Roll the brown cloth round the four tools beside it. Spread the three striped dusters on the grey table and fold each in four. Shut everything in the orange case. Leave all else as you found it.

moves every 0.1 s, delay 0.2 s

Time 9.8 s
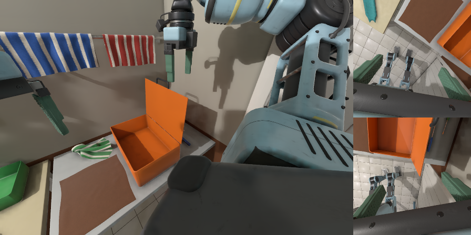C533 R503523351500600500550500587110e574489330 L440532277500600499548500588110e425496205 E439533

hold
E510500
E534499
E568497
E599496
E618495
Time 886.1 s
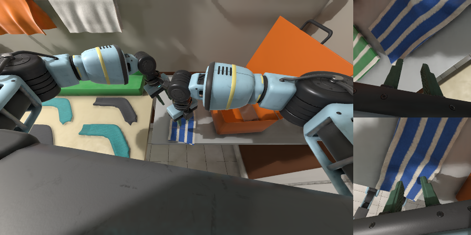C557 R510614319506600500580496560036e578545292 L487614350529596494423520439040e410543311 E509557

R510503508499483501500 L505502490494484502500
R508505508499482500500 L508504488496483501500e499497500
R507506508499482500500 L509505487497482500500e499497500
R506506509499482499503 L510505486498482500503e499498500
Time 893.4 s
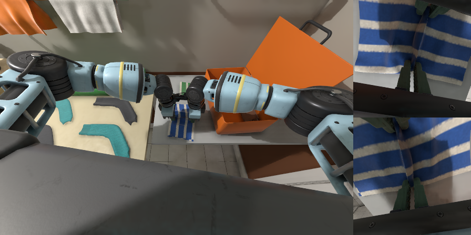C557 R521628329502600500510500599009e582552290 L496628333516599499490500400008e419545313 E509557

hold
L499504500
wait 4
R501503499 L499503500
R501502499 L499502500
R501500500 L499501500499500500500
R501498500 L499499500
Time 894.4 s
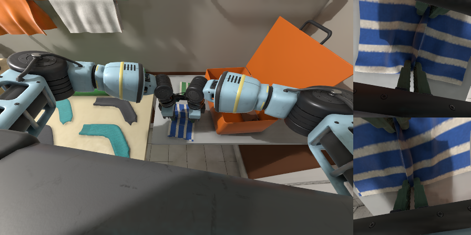C557 R521628329502600500510500599009e583552290 L496628332516599499490500400008e419545313 E509557

R500497500 L499497500
R500496500 L499496500500501499500
R500493500 L499494499
R500489500 L499490499
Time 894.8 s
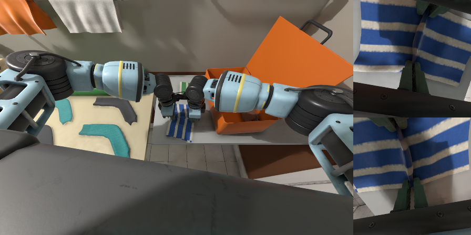C557 R521626329502600500510500599009e583551290 L496626332517599498490500401003e418545312 E509557

R500485500501499500500 L499484500501499500500
R499481501502498500500 L499481500502498500490
R499479502502498500500 L499479500502498500500
R499479501502498500500 L498479500502498500500
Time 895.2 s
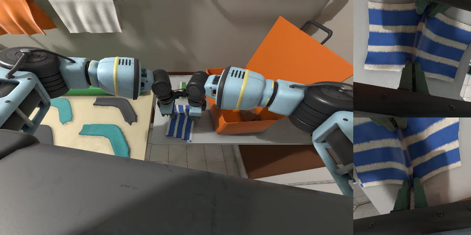C557 R521620329502600502509498600009e584548290 L495620332518598500491502400003e416541312 E509557

R499479501503498499500 L498479500502498500500e495485499
R498478502503498500500 L498478500503498500500
R498476503505498500500 L497476500505498501500
R497474503506498500500e504482500 L497475501507497501500
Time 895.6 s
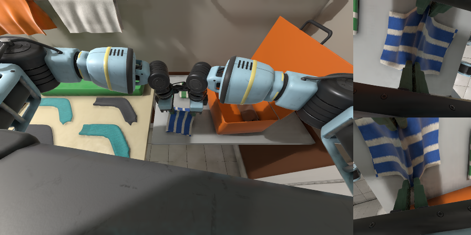C557 R520611330502600506506494600009e585543291 L495611332518598504494505400003e413536312 E509557

R497473504507497500500e505481499 L497473502507497501500
R497474504507497501500e504484499 L496474502507497501500
R498479504506498501500 L497479501506498501500
R498485503504498500500 L498486501504498501500
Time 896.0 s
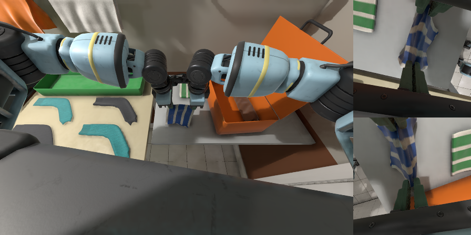C557 R519599331501599516502484599009e587536290 L493599333516598515498516401003e411528311 E509557

R499493501502499500500 L499492501502499500500
hold
hold
hold
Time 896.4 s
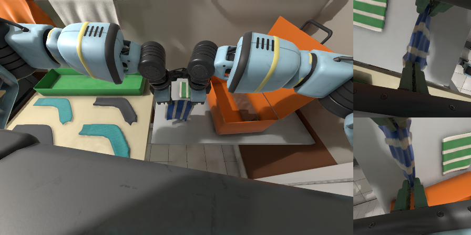C557 R518595332500598520500480598009e588534290 L493595333516597519500519402003e410526310 E509557

hold
hold
hold
hold
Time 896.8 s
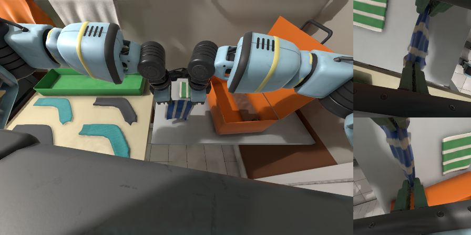C557 R518595332500598520500480598009e588534290 L493595333516597519499519402003e410526310 E509557

hold
hold
hold
hold
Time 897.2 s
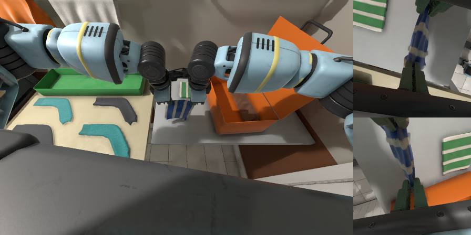C557 R518595332500598520500480598009e588534290 L493595333516597519499519402003e410526310 E509557

hold
hold
hold
hold
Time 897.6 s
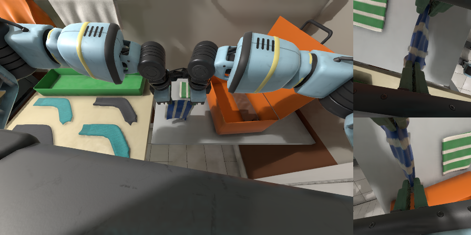C557 R518595332500598520500480598009e588534290 L493595333516597519499519402003e410526310 E509557

hold
hold
hold
hold
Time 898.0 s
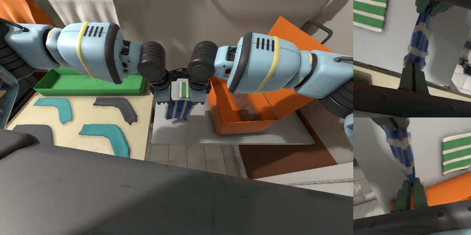C557 R518595332500598520500480598009e588534290 L493595333516597519499519402003e410526310 E509557

R497499507502499501500 L497499507502500501500
R494499516504499501500 L494499515505499501500
R490498526508499502500 L490498526508498502500e499496499
R486497534511499503500 L486497534510498503500e497493498
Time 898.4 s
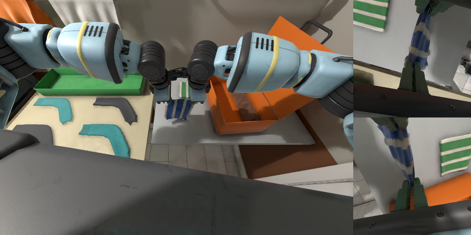C557 R517595335499597523500477597009e586534291 L491595336515596522500523403003e410526310 E509557

R485496539512498503500 L485495538512498503500
R484496540512498503500 L484496540513498503500
R484497540512498504500 L484496540513498503500
R485497541513498504500 L485496540513498504500
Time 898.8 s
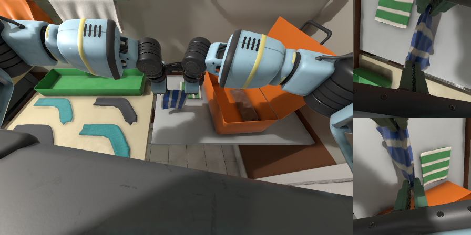C557 R511594351495592538498462593009e580535293 L485594352510592538501538408003e409525310 E509557

R486497540514498504500 L486497539513498504500
R488498539514498504500e485505503 L488498538514497503500e504501502
R490501538514497503500 L490500537515497503500
R492502538515497503500 L492501537515497503500
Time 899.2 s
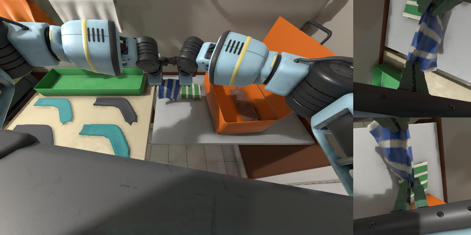C557 R505592368488583554498445584009e573538294 L479593369504583555502555417003e409525310 E509557

R492503537516497504500 L492502537515497504500
R493503537516497504500 L492502536515497504500
R494504535515498503500 L494504535514498503500
R495505533514498503500 L495505533514498502500e513511504
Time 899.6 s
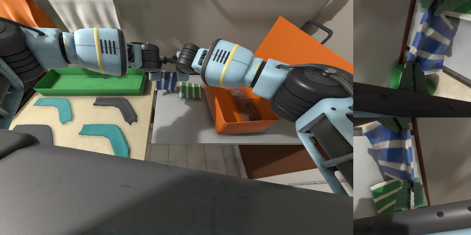C557 R501593384481569570498428570008e567543294 L476593385497569572501572431003e413529311 E509557

R497507531512498502500 L496506531512498501500
R499509528510499501500 L498507528511498501500
R500510522508500501500 L499510521508499501500
R500510515506500501500 L499510514506499501500
